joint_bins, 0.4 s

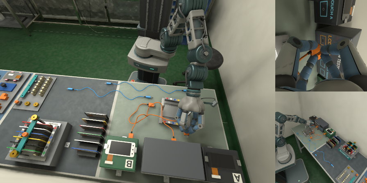R joints -88 58 19 113 13 -1 56, 577 372 84, 75 17 -64, 60 -59 55, 17, tips 0 -25 157, 12 0 151, 0 11 151, -25 0 157. Torso joints 518. Base. Camera 822 217 689, -51 -18 -84, -34 94 0

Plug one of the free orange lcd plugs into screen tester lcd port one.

128 128 128 128 128 128 128 3 128 128 128 128 128 128 128 128 128 128 128 128 128 128 128 128
